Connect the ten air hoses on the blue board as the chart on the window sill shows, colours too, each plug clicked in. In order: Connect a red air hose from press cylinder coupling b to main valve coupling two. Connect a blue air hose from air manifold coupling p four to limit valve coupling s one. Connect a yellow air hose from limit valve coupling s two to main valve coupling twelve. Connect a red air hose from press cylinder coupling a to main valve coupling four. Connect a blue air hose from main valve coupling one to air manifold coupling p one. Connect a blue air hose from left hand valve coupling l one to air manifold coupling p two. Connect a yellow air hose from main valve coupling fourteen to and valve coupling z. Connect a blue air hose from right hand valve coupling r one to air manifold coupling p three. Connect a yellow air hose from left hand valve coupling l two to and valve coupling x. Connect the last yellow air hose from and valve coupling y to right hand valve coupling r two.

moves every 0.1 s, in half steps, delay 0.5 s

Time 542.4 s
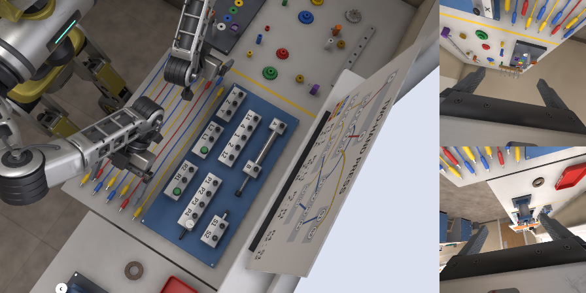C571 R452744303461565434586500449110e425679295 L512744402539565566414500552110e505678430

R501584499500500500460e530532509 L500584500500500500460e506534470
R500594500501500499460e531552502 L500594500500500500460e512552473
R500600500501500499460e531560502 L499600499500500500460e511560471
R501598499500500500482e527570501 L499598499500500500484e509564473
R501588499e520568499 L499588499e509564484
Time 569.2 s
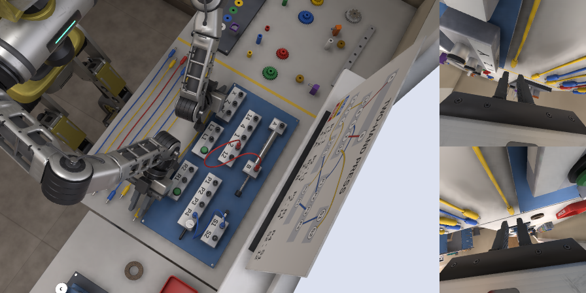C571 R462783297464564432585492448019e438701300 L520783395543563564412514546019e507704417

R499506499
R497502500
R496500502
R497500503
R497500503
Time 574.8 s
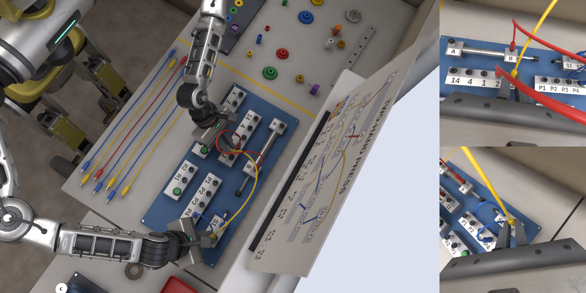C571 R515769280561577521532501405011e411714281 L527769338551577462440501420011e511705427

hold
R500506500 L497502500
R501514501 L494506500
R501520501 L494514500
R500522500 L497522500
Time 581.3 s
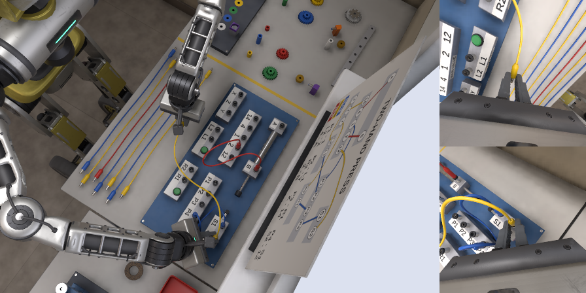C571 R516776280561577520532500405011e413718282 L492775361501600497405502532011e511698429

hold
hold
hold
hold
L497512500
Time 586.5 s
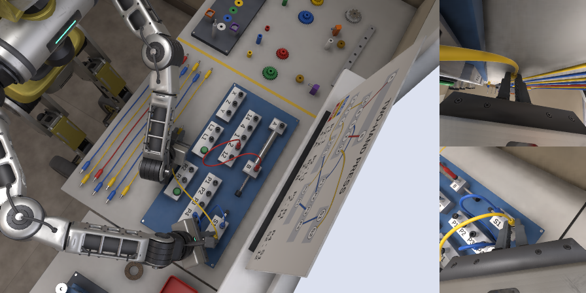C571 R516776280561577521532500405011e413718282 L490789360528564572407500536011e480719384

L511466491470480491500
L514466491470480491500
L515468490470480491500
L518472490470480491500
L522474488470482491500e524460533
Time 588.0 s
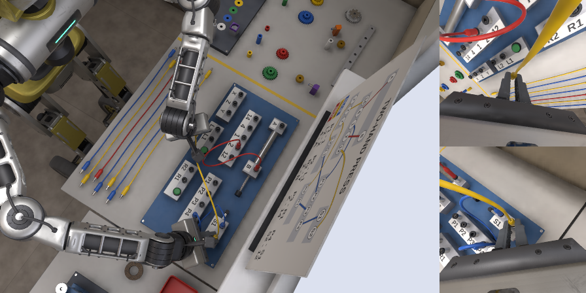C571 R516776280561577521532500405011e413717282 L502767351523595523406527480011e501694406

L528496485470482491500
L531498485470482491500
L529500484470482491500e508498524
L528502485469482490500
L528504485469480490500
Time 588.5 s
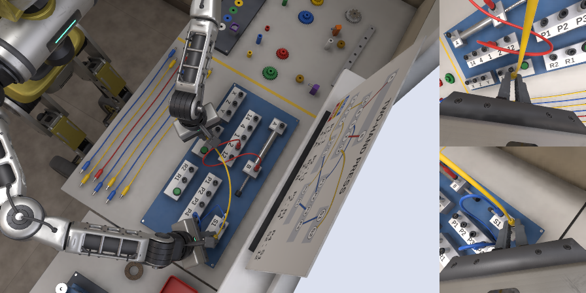C571 R516776280561577521532500405011e413718282 L510765347529596500414526456011e505692415

L528506485469480492500
L528508485470482491500
L525510485470482491500
L525514485473484491500
L526518484479486494500
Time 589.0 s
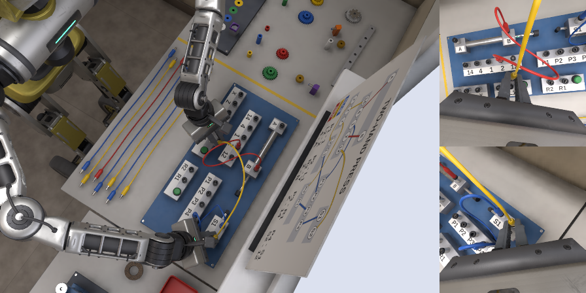C571 R516776280561577521532500405011e413718282 L518765343539590479426517435011e508692422

L521514487486492495500
hold
L500500500
hold
hold
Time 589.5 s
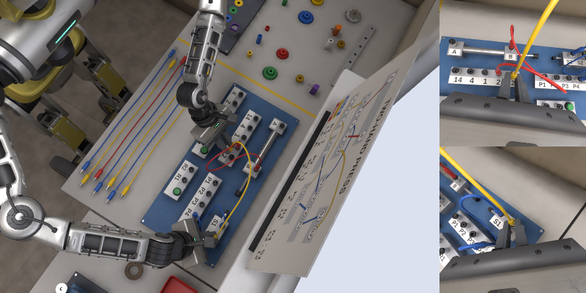C571 R516776280561577521532500405011e413718282 L526768338550579464438503421011e510698425

L500500500500498500500
hold
L499498501500500500500
hold
hold
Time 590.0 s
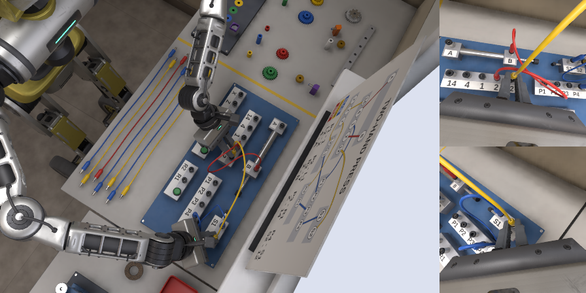C571 R516776280561577521532500405011e413718282 L528770337552576462440500420011e510701425

hold
L496504499
L493510499
L494516500
L499520501e498506493
L500528503501500501500
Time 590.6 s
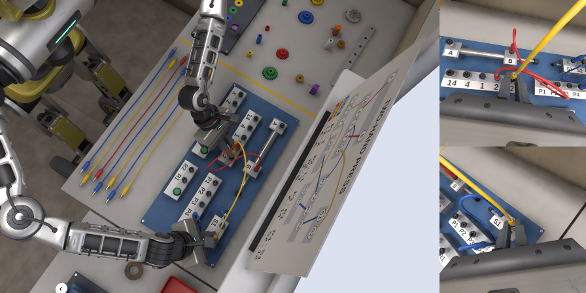C571 R516776280561577521532500405011e413718282 L528770337552576462441500419011e510701425

L502542504506500505500
R497492500 L502558507509500508500
L502570510510500510500
L499572510
L500554508
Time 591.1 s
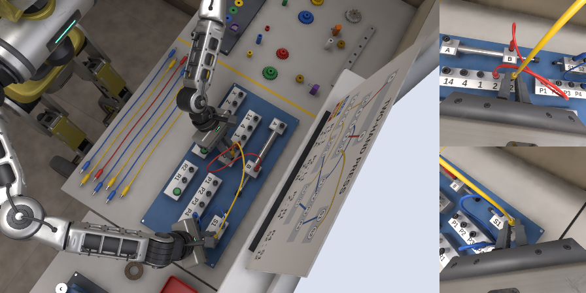C571 R516776280561577520532500405011e413718282 L527772337553576462441500419011e510702424

L499518504503500506500
L499500501499500501500
L499490501
L497484500499500499500e498486496
L497482500
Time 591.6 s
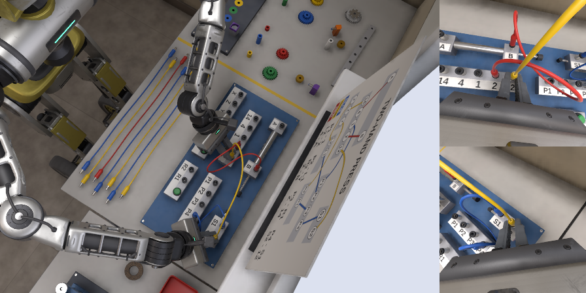C571 R516776280561576520532499405011e413718282 L527776337552577462441501420011e510705423

hold
hold
R496492499500500500510 L499482501499500499510
R496492499500500500508 L499482501500500497508
hold
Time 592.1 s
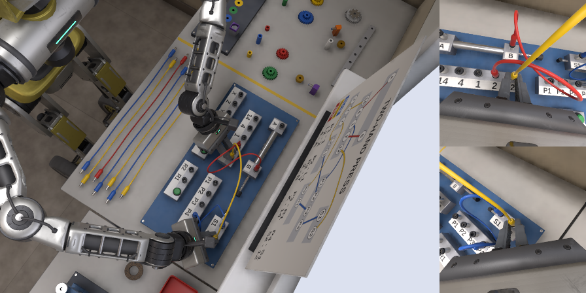C571 R516776280561577521532500405011e413718282 L527776337551577462441500420011e510704423

L499500499500500500500
R491496497 L493498504
R471484492 L476486516
R452472490497498503500e453472480 L463474531504502501500
R438466496492496509500e446458479 L454470542513508501500
R435470507488494516500e453456483 L455474548521514504500
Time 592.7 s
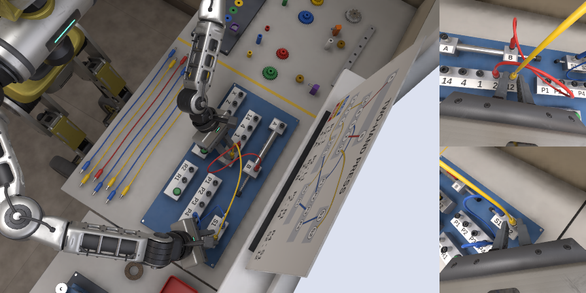C571 R515774280561577521532500405019e413717282 L527774337552576462441501420019e510703423

R440478517485490522500e470460491 L462484549527518506500e497482511
R447484527482490525500 L469488548531520508500e496466516
R451486531482490525500 L473492549531522508500
R451488534482490525500 L475494550533522506500
R454490537482490525500 L475498550533522506500
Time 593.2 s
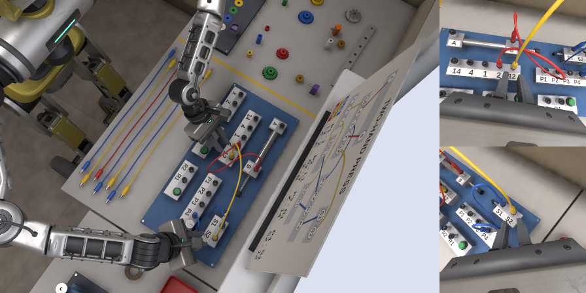C571 R508770278559578520533499406019e404712278 L521770342551578463439502421019e510698427

R453492538481488523500 L476498552531520508500
R453494538481488523500 L476500552531520508500
R453494538482490525497e514470508 L477500550533522506496
R454494539481490526500 L479500552533522506500
R454496539482490525500 L480500553531520508500
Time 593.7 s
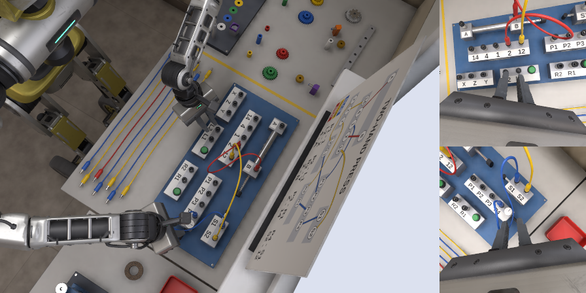C571 R491765285539592510542492410019e399702277 L511766356540589478424519438019e510690432

R454498537482490525500 L480502553531520508500e496486499
R453500535482490525500 L480504553533520506500
R452500537481490523500 L482504554533520506500
R452502537481490523500 L482506554533522506500
R452502537482490525500 L483504553530522506500
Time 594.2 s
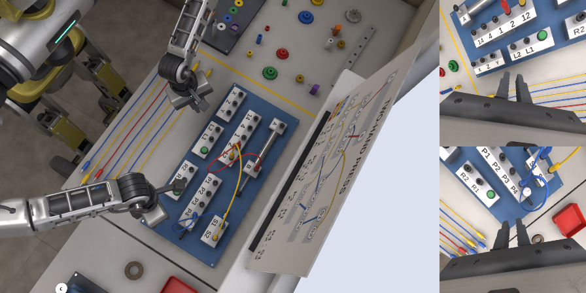C571 R479763296517598495554486417016e401695278 L505766370533595499412530462015e509686434

R450506535482490525500e539482523 L485504554530520506500
R451508534482490525500 L486506556533520506500
R450510533482490525500 L485508554533522506500
R449512531482490525500 L485508554531522508500
R449516531481490523500 L487510557531520508500e498502487
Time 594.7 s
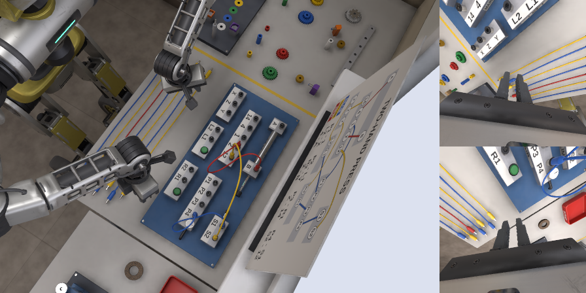C571 R466763306497598478565485425016e408690281 L500767385529593521406531490015e508684434

R450518530481490523500 L489512555533520506500
R450522527482490525500 L490514554531520505500
R450526524482492525500 L490516554530522506500
R452532521482492525500 L490520554531522508500
R457538520482490525500 L490528551533520506500
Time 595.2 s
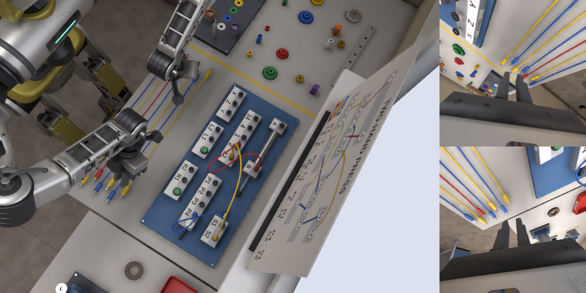C571 R452765315478589461574489434016e419687288 L496768400530586542405524518015e508685433

R465542517485490519500 L494534541527518503500
R476546511490494513500e535542533 L497540527518512504500
R486536506495498509500e522526521 L498532514509506503500
R494518503e509514508 L499516504503502500500
hold
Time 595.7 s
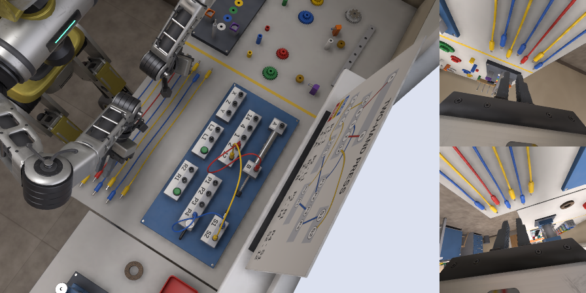C571 R440770321465576445581494442016e433693297 L493772414535574557409512540015e508688428

L500500500500500500500
hold
hold
hold
hold
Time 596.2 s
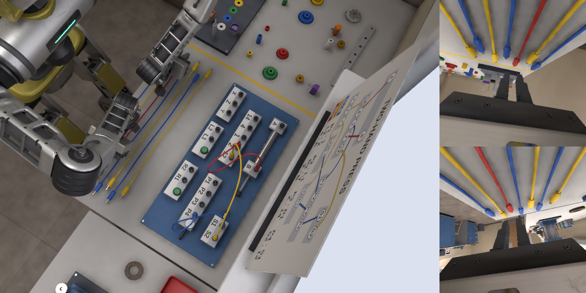C571 R433781324459564435585500447016e442702304 L492781422540564566414501552015e508696422

R500518497 L500516500
R500534497 L500532503500498500500
R500536500 L500536503
R500528500 L500528500
R500518500 L500518500
R500510500 L500508500
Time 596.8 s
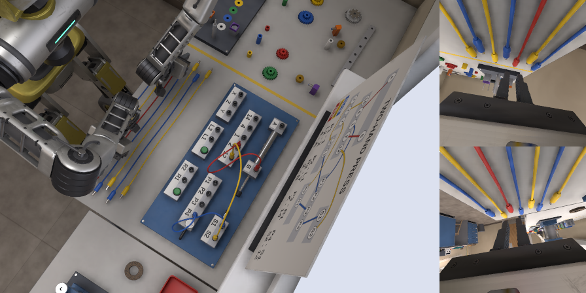C571 R433781324459564435585500447016e442702304 L492781422540564566414501552015e508696422

L500504500
hold
hold
hold
hold
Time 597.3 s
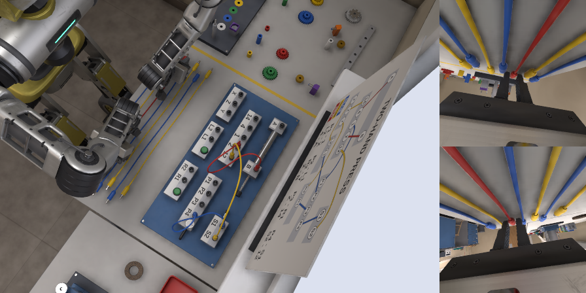C571 R432788324459564435585500447016e443707305 L492788422539564566414501551015e509702420

hold
hold
hold
hold
hold
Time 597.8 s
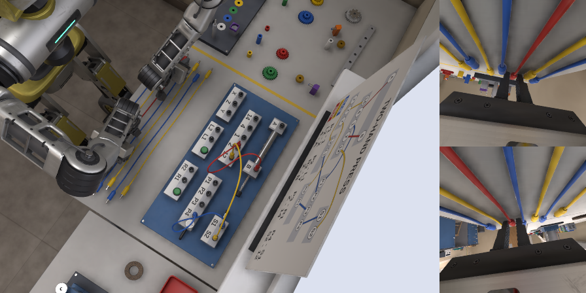C571 R433789324459564435585500447016e443708305 L492789422539564566414500551015e509702420

hold
hold
hold
L500500500
R500502500500500500484 L500500500500500500485
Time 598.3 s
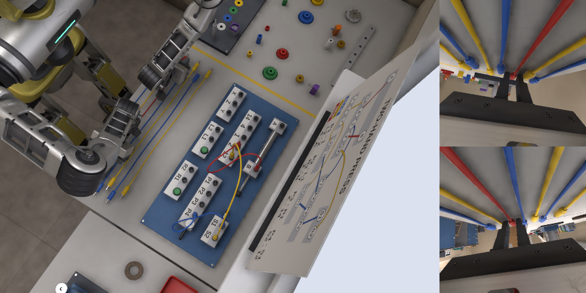C571 R433789324459564435585500447016e443708305 L492789422539564566414500551015e509702420

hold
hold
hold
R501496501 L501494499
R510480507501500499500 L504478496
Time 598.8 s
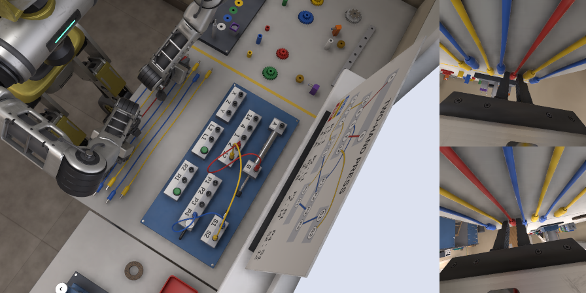C571 R433789324459564435585500447016e443708305 L492789422539564566414500551015e509702420

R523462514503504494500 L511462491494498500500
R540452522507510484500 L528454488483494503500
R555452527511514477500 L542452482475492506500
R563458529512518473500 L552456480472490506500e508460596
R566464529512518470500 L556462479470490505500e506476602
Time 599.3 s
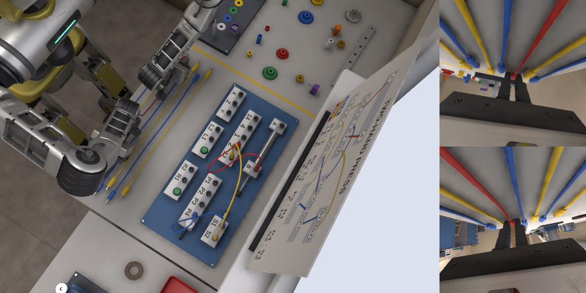C571 R433788324459564435585500447011e443708305 L492788422539564566414500551011e509702420

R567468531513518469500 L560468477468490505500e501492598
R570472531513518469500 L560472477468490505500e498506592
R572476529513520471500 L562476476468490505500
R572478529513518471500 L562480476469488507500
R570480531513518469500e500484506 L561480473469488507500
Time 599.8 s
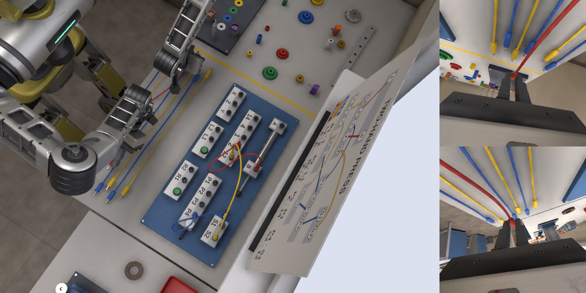C571 R444777330464574444578491438012e441698304 L500777418533576556411505546011e510690436

R569482529513518469500e502486507 L560482471468490505500
R572482529513518469500e503490508 L561484470468490505500
R573484528513518469500 L560486469468490505500
R571486526512518470500 L558488464468490505500
R571486526512518470500 L557490463468488505500
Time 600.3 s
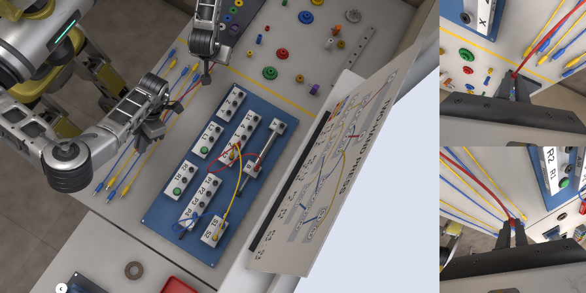C571 R465769339481590461560479423011e440693304 L519768411523592532406512532011e510690459

R573490528515518470500 L557492463469488507500
R574492526515518470500 L555494459468490505500
R574492523513518469500 L551496455468490505500e504510493
R574494523513518469500 L550498453468490505500
R574496523513520469500 L547500451469490504500
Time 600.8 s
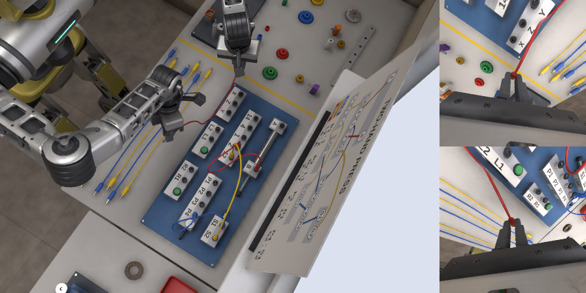C571 R485764347502596473538474411011e441691306 L535764402516599505403515518011e508692467

R576500522513520469500e515512519 L545502449468488505500
R576502519513518469500e515514519 L542504446468488505500
R575506516513518469500e513518518 L539506444468490505500
R575508516513518469500e516522524 L535508442468490505500
R575512513512518470500 L534510441469488507500
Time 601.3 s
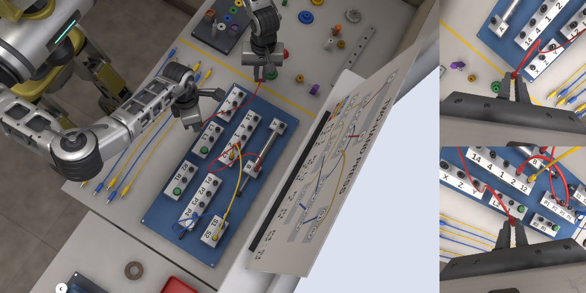C571 R505762354526595483515479403011e444693310 L549763390511597476401512504011e509697466

R575518511512518470500 L531514441470488505500
R571524507511516471500 L527518443472492504500
R558526503508512480500 L518520451482494502500
R542522499505506489500 L512518464492496500500
R521512498 L505508480
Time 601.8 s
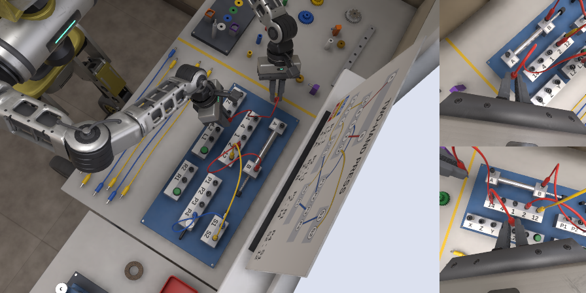C571 R524763358547587487494489401011e448698316 L559764377509587452400506493011e511704460

hold
hold
R499500499
hold
hold
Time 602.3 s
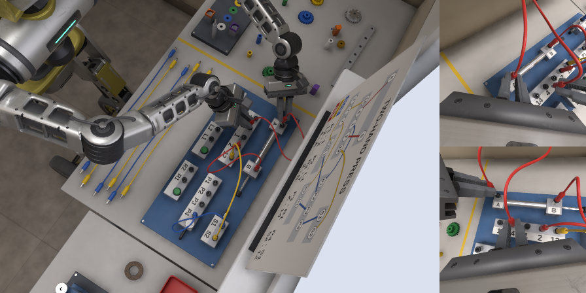C571 R541769360563577488480500402011e452707323 L566769363510577437401501485011e513713451

hold
hold
hold
R503508503 L503510500
R503518506 L504520501
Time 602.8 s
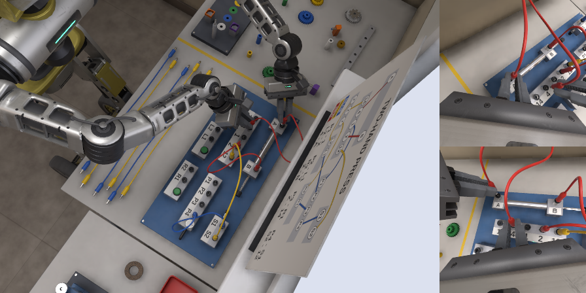C571 R541769360563577488481500402011e452708323 L566769362511577437401501485011e513714451

R502524504 L504524501
R500522503 L501522501
R499520501 L499528501503500503500
R499524501e502504507 L499544501507502504500e499510480
L499558504510502504500
R500526500 L497566506513502504500
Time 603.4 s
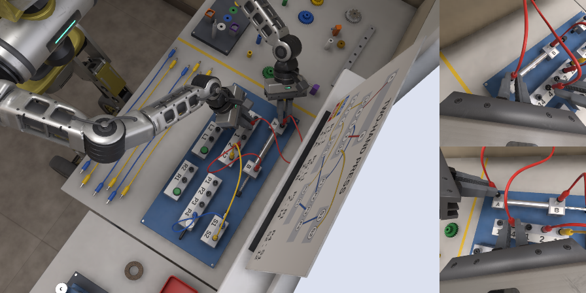C571 R542771360563577488480500402011e453709324 L566771363510577437401501485011e513715450

R500534500500500508500 L496568507
R499546499500500511500 L497554509
R499560499502500513500 L499534504507500504500
R494572497503500517500 L500514503503500503500
R490568499 L501502501501500501500
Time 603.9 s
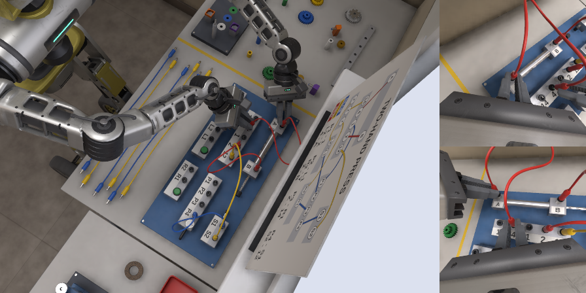C571 R542772360565575487480500402011e453710325 L566774363510577436401500485011e512717448

R484550499 L501496501
R503504500500500500500 L503504500500500500500
R501504499500500500500
hold
hold
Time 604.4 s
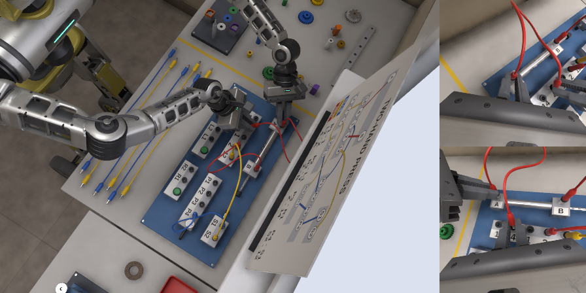C571 R544776360564576488481500402012e453712326 L566776363510576436401500485011e512718448

hold
hold
hold
R501504499
hold
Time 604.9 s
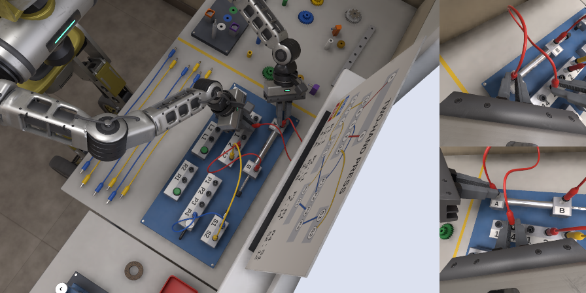C571 R544776360564576488481500402011e453712326 L566776363510576436401500485011e512718449

R500502500
R494494500
R492488500500502503500
R494488500
hold
hold
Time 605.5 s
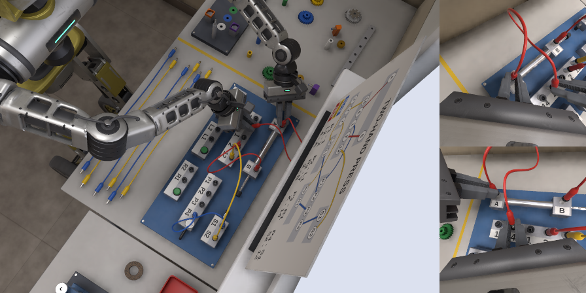C571 R544776360564576488481500402011e453712326 L566776363510576436401500485011e512718449

hold
hold
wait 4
R503502500
hold
hold
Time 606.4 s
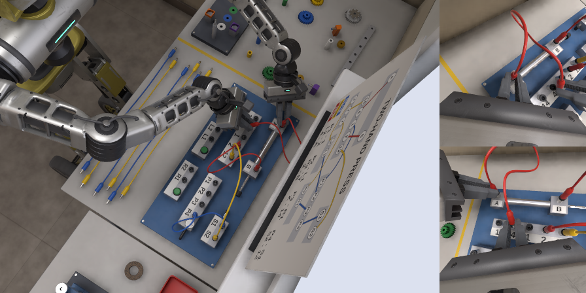C571 R542774360563577487480500402011e453711325 L566776363510576436401500485011e512718449

R500502500
hold
R497500500
R482490502
R465478505
R445470506499498501500
R431468503499494504500e482458458
R435474499496486513500
R443484493494478521500
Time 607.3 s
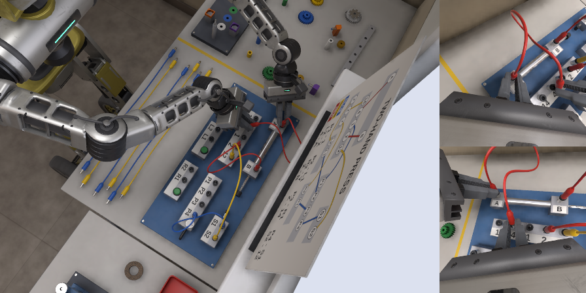C571 R542774360563577487480500402011e453711325 L566776363510576436401500485011e512718449

R450490489492474526500
R453492486492474526500
R454494484492474526500
R453496483492474526500
R453498483492474526500
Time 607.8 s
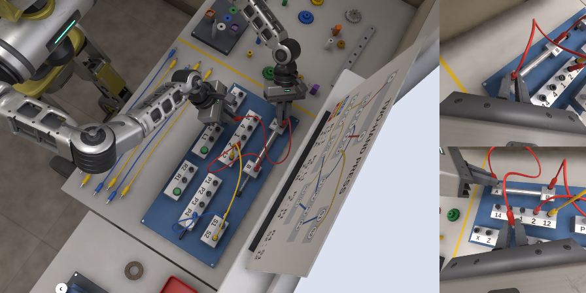C571 R528767361560579489485498401011e449702316 L566776363510576436401500485011e512718449

R454500481492474523500
R454502479492472523500e485486483
R454502479492474526500
R454504479492474526500
R454506481491474524500
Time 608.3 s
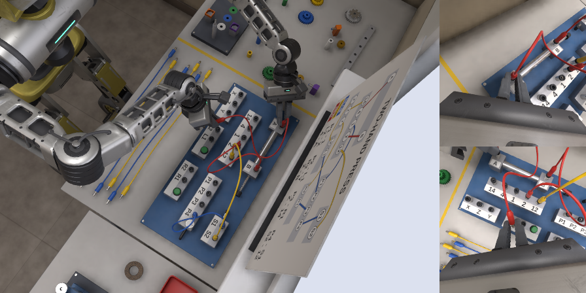C571 R514764357542591496511490401011e444697308 L566776363510576436401500485011e512718449

R456508480492474523500
R456512480492474523500
R456516480492474526500
R457520481492474526500
R460526481491474524500
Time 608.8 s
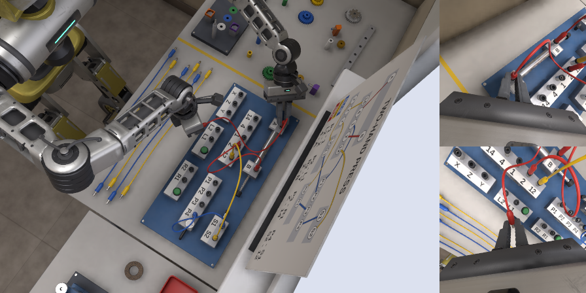C571 R501765352522598497538489408011e440695304 L566776363510576436401500485011e512718449

R463534481492474523500
R467546485493478519500
R471558487495484514500e509524505
R480560492496492510500e507526504
R490552496e506524505
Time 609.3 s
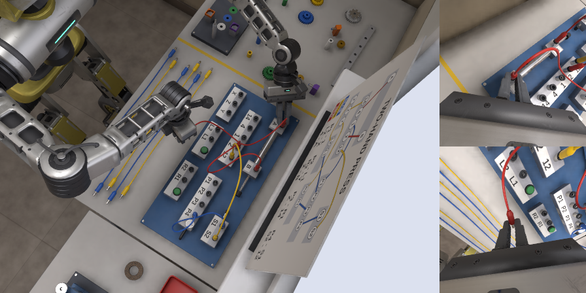C571 R490767347503600493560493420011e439696302 L566776363510576436401500485011e512718449

R497532497500500500500
hold
hold
hold
hold
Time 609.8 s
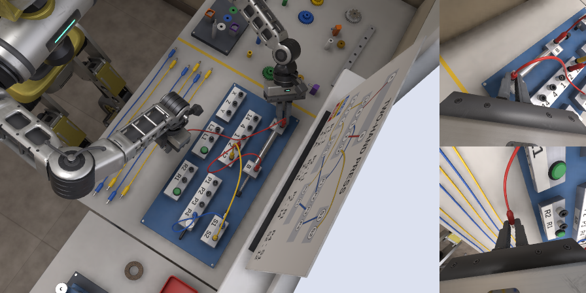C571 R480781343487598486575500434011e441702303 L566776363510576436401500485011e512717449

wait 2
R499512501
R499524501
R499524501
R500516500
R500510500
